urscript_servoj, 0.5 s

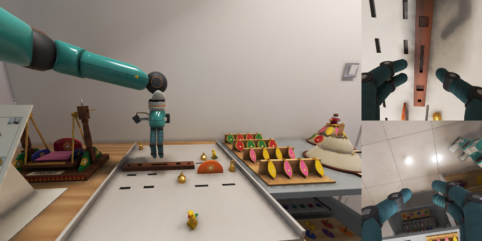R joints 5 146 -4 104 -35 71 56, 363 -407 328, 1 1 -100, -65 76 0, 29, tips 0 -24 145, 12 23 146, -12 23 147. L joints 55 90 -55 107 -89 77 80, 403 418 92, 0 0 -100, 65 76 0, 42, tips 0 30 145, 12 -29 147, -12 -29 147. Torso joints 477. Base. Head 46 11. Camera 173 67 286, 68 70 -20, 72 -70 0
servoj([0.0800, 2.5468, -0.0650, 1.8119, -0.6126, 1.2315, 0.9728]) # right
rq_move(196) # right
set_thumb([0.000, -0.024, 0.145]) # right
set_index([0.012, 0.023, 0.146]) # right
set_middle([-0.012, 0.023, 0.147]) # right
servoj([0.9553, 1.5639, -0.9625, 1.8590, -1.5621, 1.3382, 1.4037]) # left
rq_move(171) # left
set_thumb([0.000, 0.030, 0.145]) # left
set_index([0.012, -0.029, 0.147]) # left
set_middle([-0.012, -0.029, 0.147]) # left
set_torso([0.477])
set_base([0.000, 0.000, 0.0000])
set_head([0.7985, 0.2002])

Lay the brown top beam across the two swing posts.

rq_move(195) # right
set_thumb([0.000, -0.024, 0.146]) # right
servoj([0.9127, 1.5243, -0.9863, 1.8415, -1.6184, 1.2842, 1.4092]) # left
set_index([0.012, -0.029, 0.146]) # left
set_middle([-0.012, -0.029, 0.146]) # left
set_head([0.7956, 0.2002])
